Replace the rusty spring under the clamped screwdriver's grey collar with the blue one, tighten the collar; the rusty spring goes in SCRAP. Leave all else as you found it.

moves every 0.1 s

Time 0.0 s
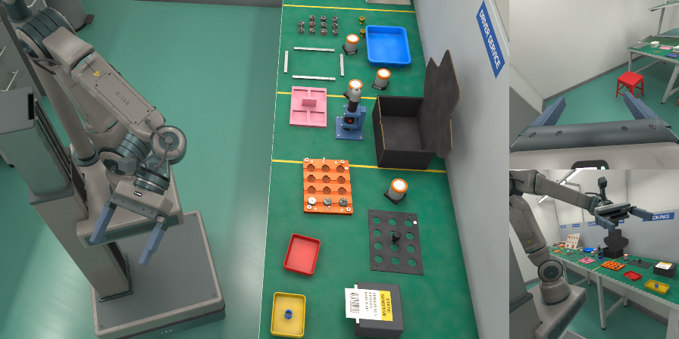C555 R438706345462533413412515544110e395661448

hold
B505500497
B517500490
B533499481
B546499472
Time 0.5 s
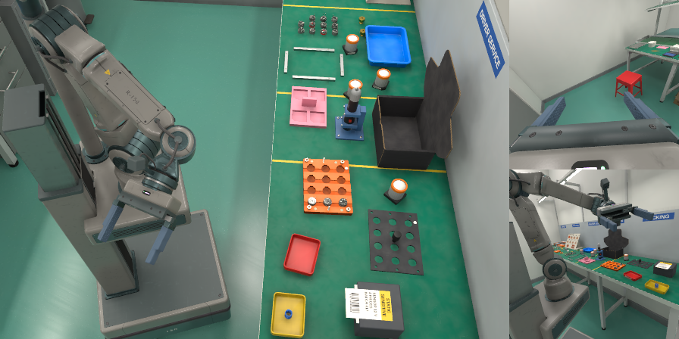C555 R443706346459533415413515547110e401661450

B554498468
R500500500 B556498468
B551499471
B541499479
B526500486
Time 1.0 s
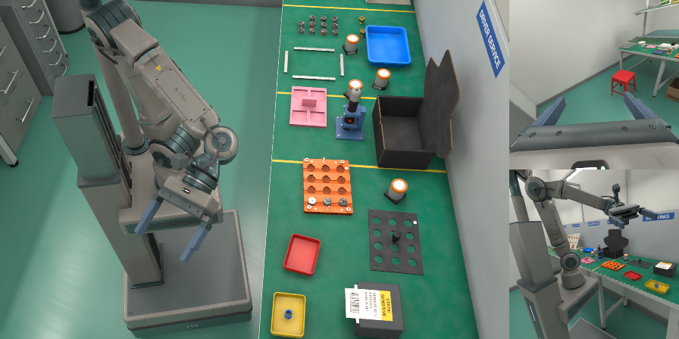C555 R459706349450533420419515556110e428661456

hold
hold
hold
R501500500
hold
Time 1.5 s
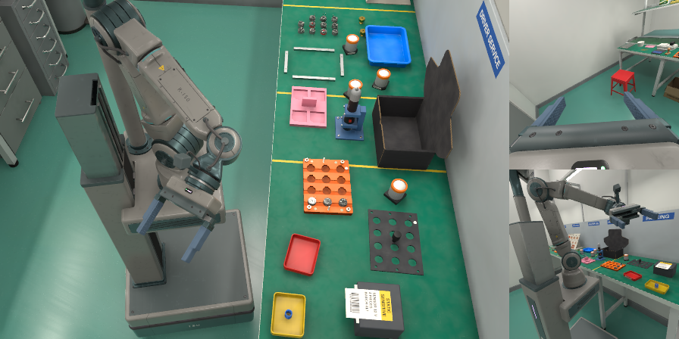C555 R459706348450533420419515556110e431661457

hold
R508503510498502493500
R518506522497505485500
R527509534496508477500
R532510540495510472500
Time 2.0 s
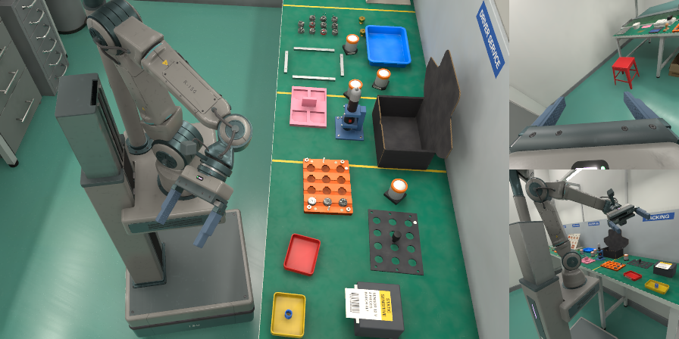C555 R466708357452539421427533560110e429661457

R535510544495512470500
R536510545495513469500
R537509545496514470500
R537508546497515471500
R537508546498516471500
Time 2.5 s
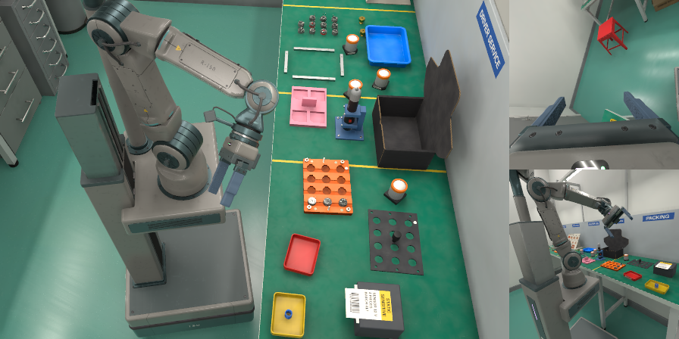C555 R486713383462558428476569568110e429662458

R537507546498517472500
R537507546499517473500
R537507546499518474460
R537506546500519474460
R537506546501520475460
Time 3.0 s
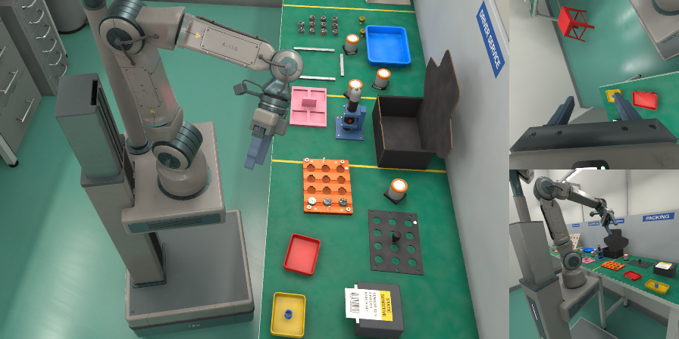C555 R505716407472573437532569565066e435660456

R538506546502520476479
R538507546502520478500
R537507546503521479500
R537508546504521479500
R537508546504522480500
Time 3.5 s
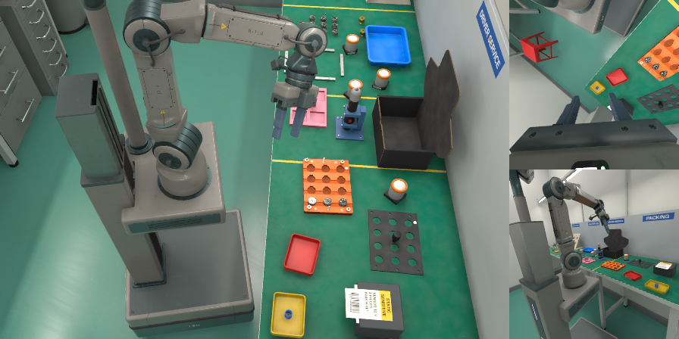C555 R522719429481583448573547549054e447659454

R538509546504522481500
R538510546505522482500
R537511546506522483500
R536512545507522485500
R534512543507521487500
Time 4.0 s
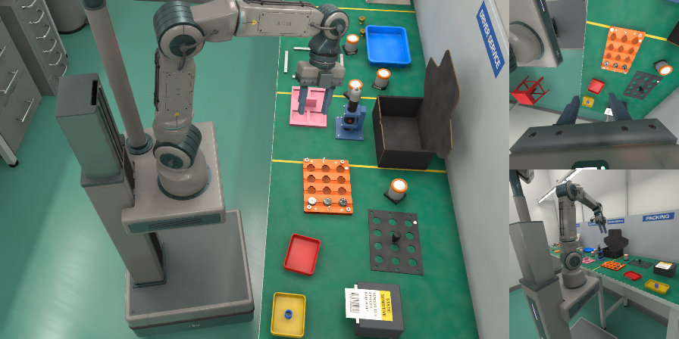C555 R541724453490592462597518518054e464659451

R528510534506517490500
R520508524504512493500
R512505514503508495500
R507503509502504497500
R504502505501502498500
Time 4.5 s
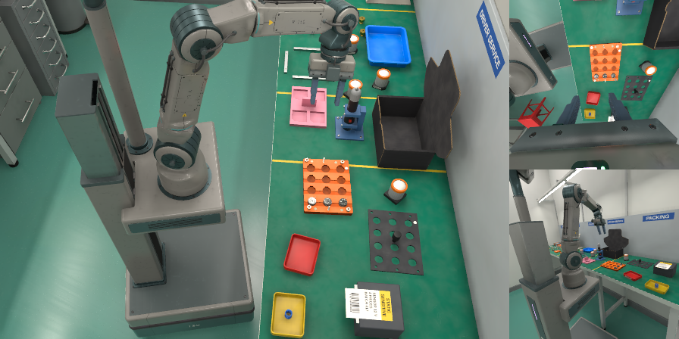C555 R551728465495595471600505498054e473661451

hold
R501501501500501500500
hold
R501500500
hold
hold
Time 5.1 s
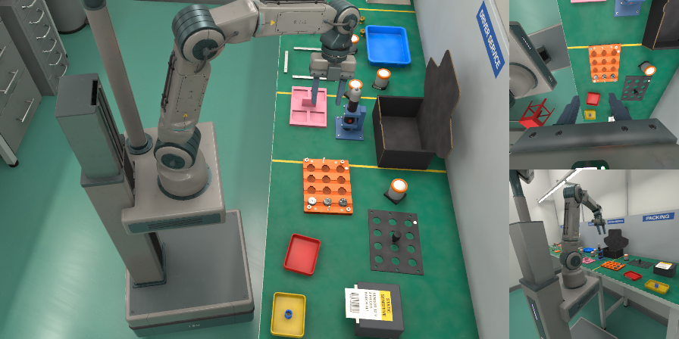C555 R552728466494595471600505497054e474661451

hold
R500500501
R502501503501502499500
R506504506503506499500
R511508510505510499500
R516512515507513499500e518505504
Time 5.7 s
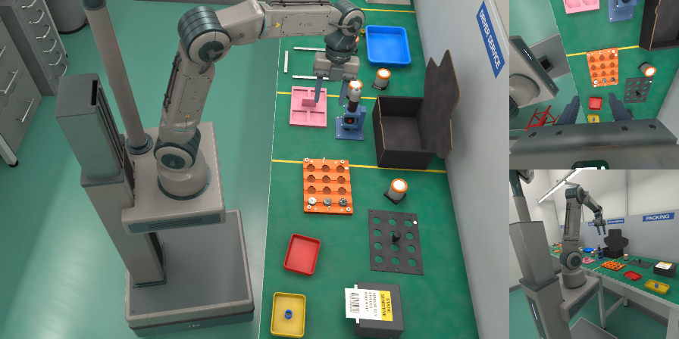C555 R554730468493597475599504489054e477662451

R520514520507516498500e521507509
R522516525507519498500e523509513
R525518527507522498500e525510516
R527519530506524497500e525512520
R527520533505524497500e523513524
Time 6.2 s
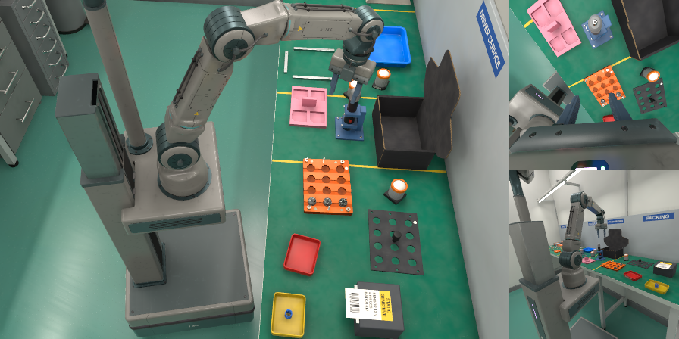C555 R566739481491599491589504455054e490667458

R526519535504524496500e520514528
R524517534503522496500e516514530
R521514533502520495500e512514530
R518512531502518495500e509512528
R515509527501515495500e506511525
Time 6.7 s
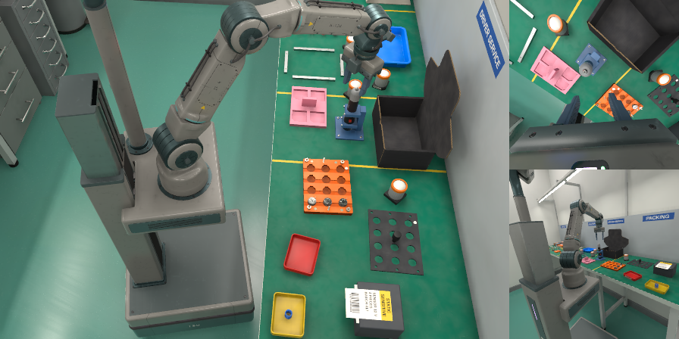C555 R578747499496600499565502424054e498675473

R512506522501512496500e504509520
R508504516501508497500e502506514
R504502508500504498500
R501500502
hold
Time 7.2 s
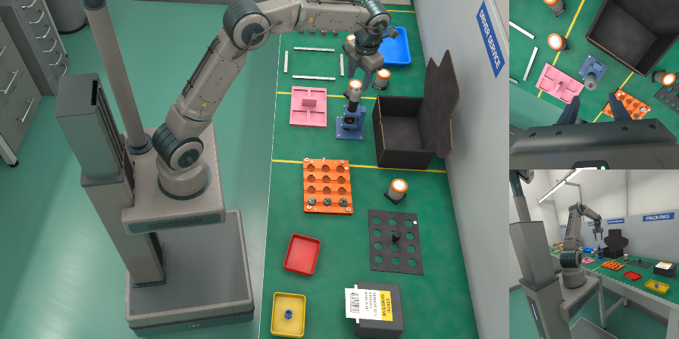C555 R582749506500600500555500417054e499677480

R500500500
hold
R501502500
R502510503
R504519507
R504528508501500500500
R504530507
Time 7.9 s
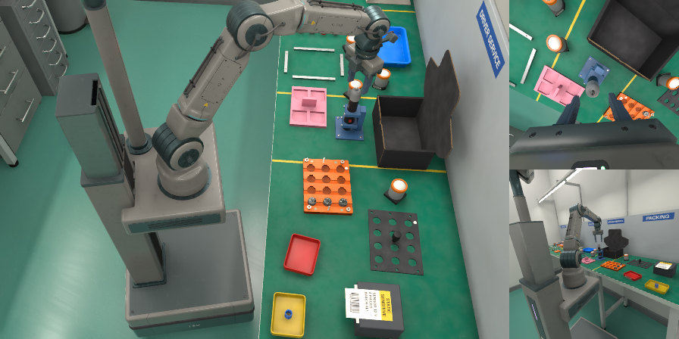C555 R583756509500600500555500417054e502680482

R502526503
R501520502
R500513500
R500508500
R500504500
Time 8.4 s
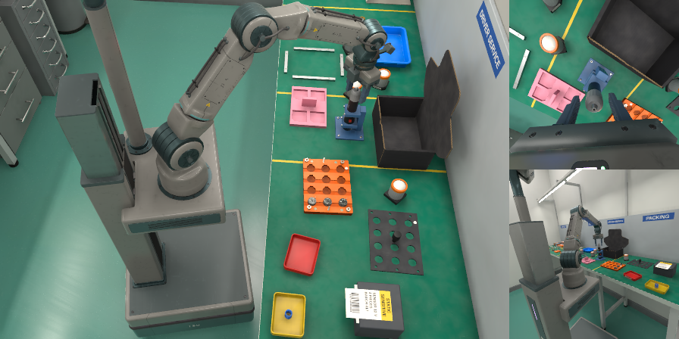C555 R584766510500600501555500417054e504682484

R500503500
hold
hold
R500499499500500500460
R500499499500500500460
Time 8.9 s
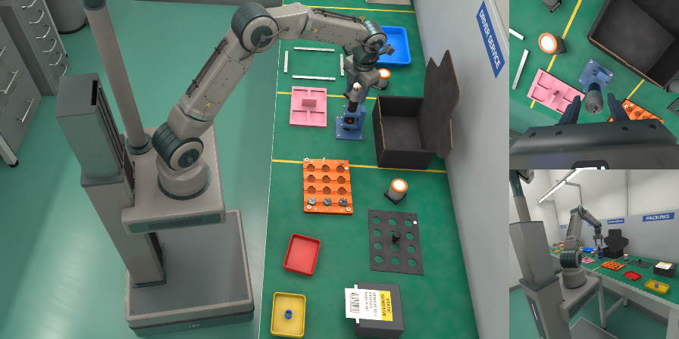C555 R584767510500600501555500417034e504682484

R500500500500500500466
hold
hold
hold
R500500500500478500500
R500500500500455500500
